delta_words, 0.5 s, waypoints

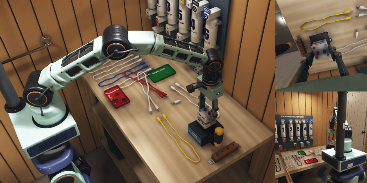R 199 1040 901, -1 100 0, -51 -1 86, 57. Base. Camera 2037, -6 70 71, 100 9 0

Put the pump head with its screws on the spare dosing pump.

R down 13 close 9 B500500500
